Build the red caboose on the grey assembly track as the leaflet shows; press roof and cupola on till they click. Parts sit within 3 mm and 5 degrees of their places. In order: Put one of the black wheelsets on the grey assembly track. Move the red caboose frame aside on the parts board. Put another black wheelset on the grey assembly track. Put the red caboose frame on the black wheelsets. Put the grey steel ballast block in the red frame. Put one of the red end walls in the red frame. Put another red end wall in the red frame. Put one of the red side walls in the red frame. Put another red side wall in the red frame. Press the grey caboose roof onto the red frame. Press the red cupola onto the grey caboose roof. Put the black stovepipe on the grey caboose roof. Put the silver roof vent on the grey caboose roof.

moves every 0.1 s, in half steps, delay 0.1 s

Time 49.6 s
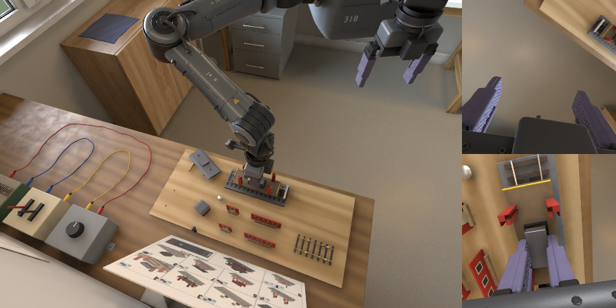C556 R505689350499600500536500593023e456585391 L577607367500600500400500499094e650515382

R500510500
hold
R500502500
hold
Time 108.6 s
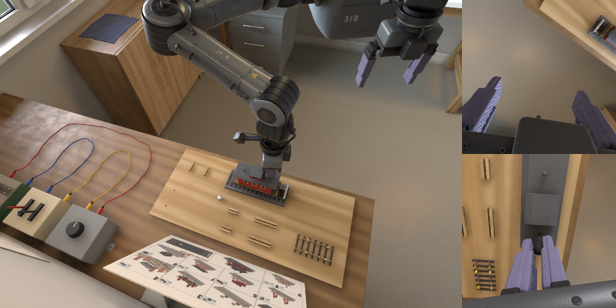C556 R515670347500600500511500599012e460576386 L577607367500600500400500499094e650515382

R500518500
R500514500
R500508500
hold
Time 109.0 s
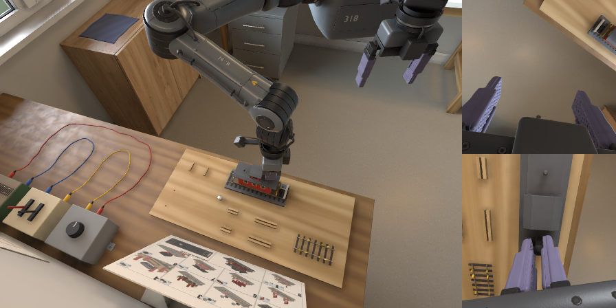C556 R515674347500600500511500599012e460578385 L577607367500600500400500499094e650515382

hold
R500502500499500502510
hold
R500502500500500500500
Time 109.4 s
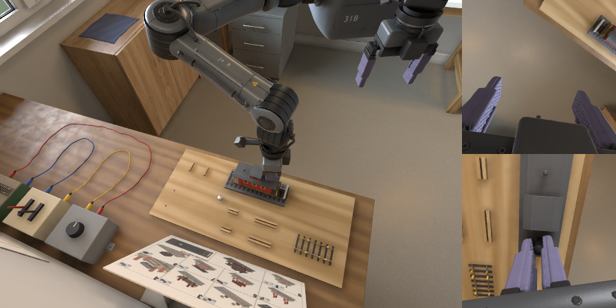C556 R515675346499600500511500599012e460578385 L577607367500600500400500499094e650515382

hold
R500500500
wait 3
R496478500
R486458498500502500507
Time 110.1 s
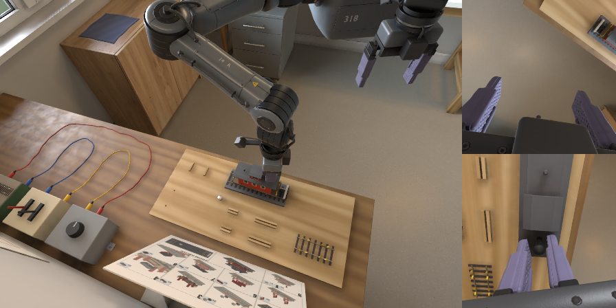C556 R515675347499600500511500599022e460578385 L577607367500600500400500499094e650515382

R454464493500510500500e474482536
R423482489500514500500e470492548
R409502487500516500500e468504551
R407518486500518500500e473512547
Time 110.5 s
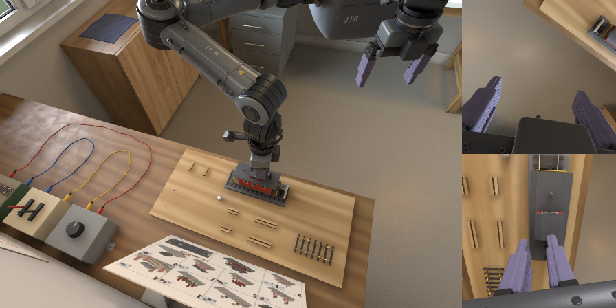C556 R505668345499600500517500598022e456575392 L577607367500600500400500499094e650515382

R410532488500516500500e480510537
R415542488500514500500
R423554489500514500500
R435562493500512500500
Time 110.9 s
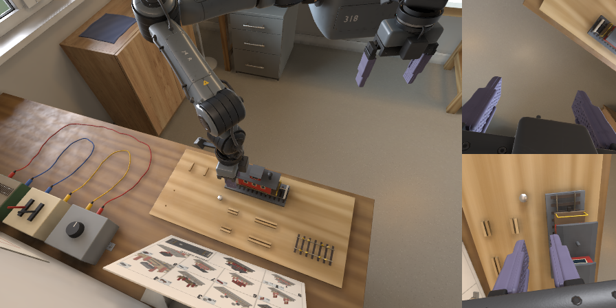C556 R485674342500600500529500596029e451578400 L577607367500600500400500499094e650515382

R454562493497508501500
R474554494497506501500
R490538497
R498520499
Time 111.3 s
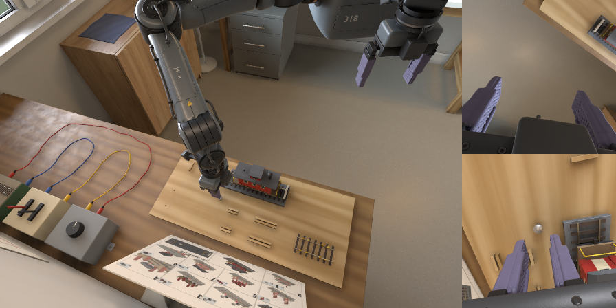C556 R474688341500600500536500593029e451582401 L577607367500600500400500499094e650515382

R500508500
hold
hold
R500522500
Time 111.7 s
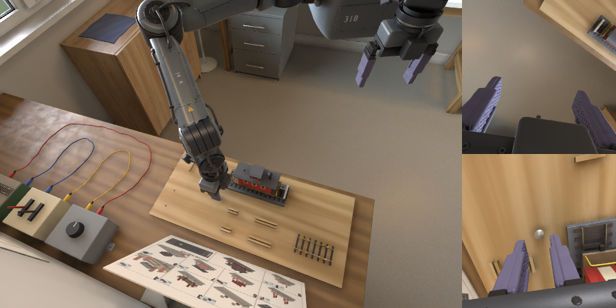C556 R474691341500600500537500593029e451583400 L577607367500600500400500499094e650515382

R500544500
R502552501
R500544500
R499526502
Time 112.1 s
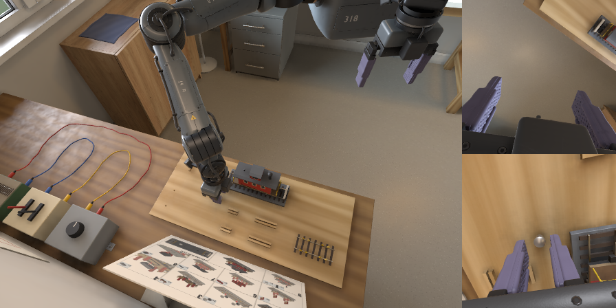C556 R474698341500600500537500593029e453586397 L577607367500600500400500499094e650515382

hold
hold
R500500500501500498470
hold
